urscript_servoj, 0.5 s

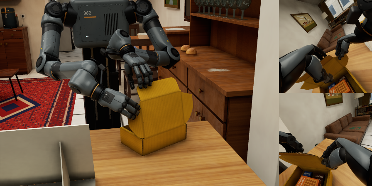R joints 37 17 -26 75 70 -51 19, 656 37 192, -24 75 -62, 95 32 1, 0, tips 15 37 123, 24 50 123, 6 52 125, -13 54 121. L joints 32 25 -51 112 -11 -97 74, 570 65 256, 26 8 -96, -92 -29 -28, 63, tips 17 -8 124, 27 -89 124, 6 -87 125, -16 -86 121. Torso joints 764. Base. Camera 1692 -204 589, -93 23 -30, 25 97 -3
servoj([0.6398, 0.2901, -0.4463, 1.3086, 1.2254, -0.8965, 0.3263]) # right
rq_move(255) # right
set_thumb([0.015, 0.037, 0.123]) # right
set_index([0.024, 0.050, 0.123]) # right
set_middle([0.006, 0.052, 0.125]) # right
set_ring([-0.013, 0.054, 0.121]) # right
servoj([0.5510, 0.4394, -0.8870, 1.9577, -0.1930, -1.6903, 1.2893]) # left
rq_move(87) # left
set_thumb([0.017, -0.008, 0.124]) # left
set_index([0.027, -0.089, 0.124]) # left
set_middle([0.006, -0.087, 0.125]) # left
set_ring([-0.016, -0.086, 0.121]) # left
set_torso([0.764])
set_base([0.000, 0.000, 0.0000])

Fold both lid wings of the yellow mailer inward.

servoj([0.6452, 0.2900, -0.4439, 1.3033, 1.2258, -0.8967, 0.3315]) # right
set_thumb([0.022, 0.071, 0.106]) # right
set_index([0.023, 0.037, 0.117]) # right
set_middle([0.006, 0.042, 0.119]) # right
set_ring([-0.013, 0.048, 0.119]) # right
servoj([0.4637, 0.4386, -0.9626, 1.9041, -0.2734, -1.6057, 1.3679]) # left
rq_move(100) # left
set_index([0.026, -0.082, 0.125]) # left
set_middle([0.006, -0.084, 0.124]) # left
set_ring([-0.016, -0.085, 0.121]) # left
set_base([0.000, 0.000, -0.0005])
